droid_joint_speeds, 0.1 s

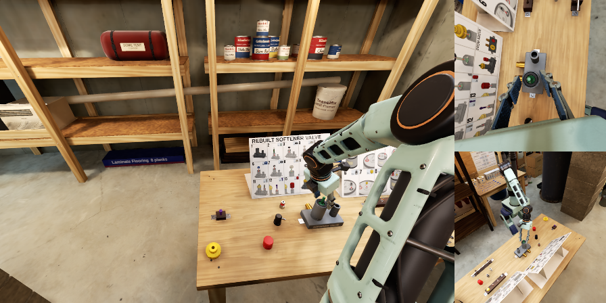R joints 50 26 31 115 -60 37 -87, 467 -292 141, 16 -41 -90, -94 -35 0, 50. Torso joints 301. Base. Camera 8 128 697, 83 -7 -56, -8 -100 0

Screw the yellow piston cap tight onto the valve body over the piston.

[0.08, -0.10, 0.09, -0.03, 0.17, 0.07, -0.18, 0.64, 0.001, 0.000, 0.000, 0.00]
